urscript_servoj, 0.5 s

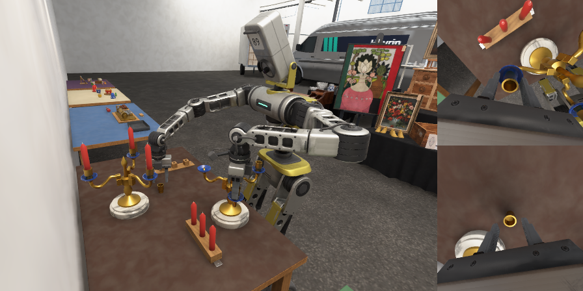R joints 78 13 -102 49 -89 72 -38, 566 -117 829, 0 0 -100, -97 25 0, 48. L joints 97 69 -101 119 91 -84 -166, 372 281 972, -1 -3 -100, -58 -81 2, 43. Torso joints 439. Base. Camera 703 873 1418, -37 -85 -38, -92 39 4
servoj([1.3647, 0.2198, -1.7775, 0.8570, -1.5593, 1.2522, -0.6608]) # right
rq_move(144) # right
servoj([1.6957, 1.2059, -1.7600, 2.0825, 1.5961, -1.4712, -2.8917]) # left
rq_move(155) # left
set_torso([0.439])
set_base([0.000, 0.000, 0.0000])

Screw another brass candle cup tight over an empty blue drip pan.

servoj([1.3638, 0.2191, -1.7776, 0.8554, -1.5594, 1.2516, -0.6615]) # right
servoj([1.7025, 1.2062, -1.7697, 2.0852, 1.5937, -1.4659, -2.2210]) # left
set_base([0.000, 0.000, 0.0001])
